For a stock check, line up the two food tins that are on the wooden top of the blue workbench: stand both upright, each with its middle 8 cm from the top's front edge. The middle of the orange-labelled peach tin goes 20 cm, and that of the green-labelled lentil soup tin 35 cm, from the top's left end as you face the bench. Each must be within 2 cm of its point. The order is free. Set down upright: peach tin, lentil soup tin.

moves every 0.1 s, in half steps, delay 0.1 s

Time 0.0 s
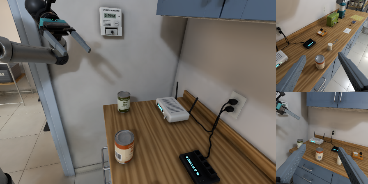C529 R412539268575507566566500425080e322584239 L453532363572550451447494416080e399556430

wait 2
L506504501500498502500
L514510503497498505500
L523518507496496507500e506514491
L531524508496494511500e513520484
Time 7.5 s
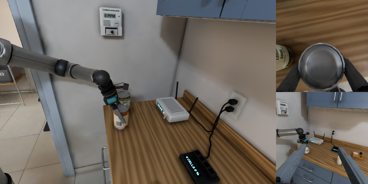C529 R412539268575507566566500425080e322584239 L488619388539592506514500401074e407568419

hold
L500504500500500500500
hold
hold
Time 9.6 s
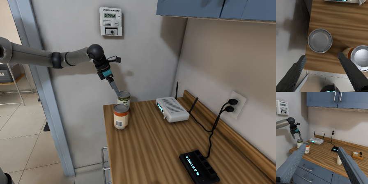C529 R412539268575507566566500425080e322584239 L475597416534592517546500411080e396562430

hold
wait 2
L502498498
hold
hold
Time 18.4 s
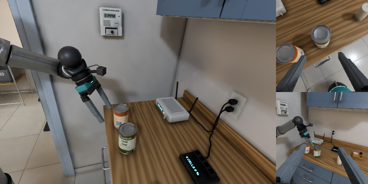C529 R412539268575507566566500425080e322584239 L474589355546589494486500401080e416566410

hold
hold
hold
hold
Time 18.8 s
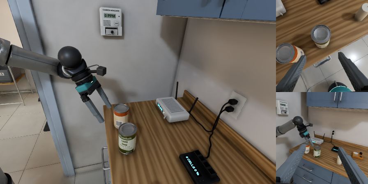C529 R412539268575507566566500425080e322584239 L474589355546589494486500401080e416566410

hold
hold
hold
hold
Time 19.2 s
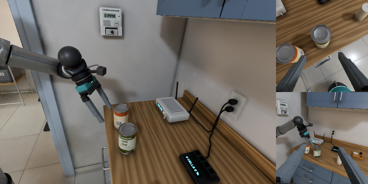C529 R412539268575507566566500425080e322584239 L474589355546589494486500401080e416566410

done
